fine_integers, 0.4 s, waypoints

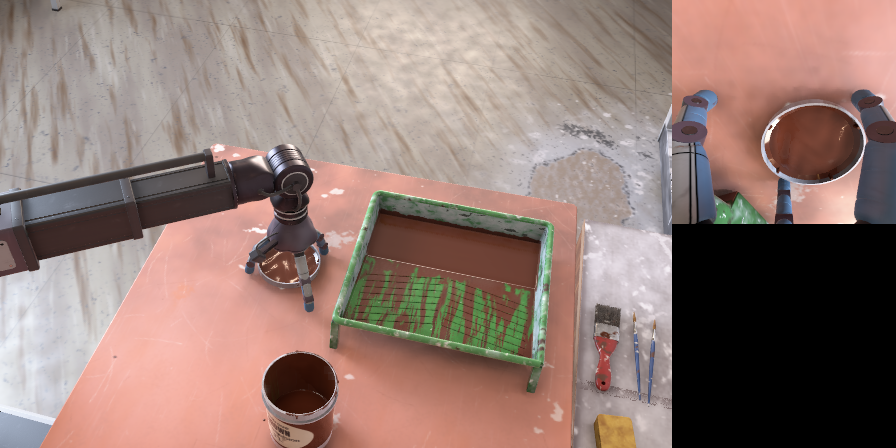R 645 401 746, 3 -4 -100, -58 82 -5, 142, tips 0 -86 144, 75 43 144, -74 43 145. Camera 953 -511 1831, -17 69 -70, 97 26 2
64457,40070,74566,-9442,29752,-787,14210,0,-8593,14398,7507,4312,14375,-7351,4253,14472

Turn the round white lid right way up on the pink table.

64460,40070,74586,-9444,29755,-771,13351,0,-7538,14658,6594,3825,14659,-6437,3754,14683
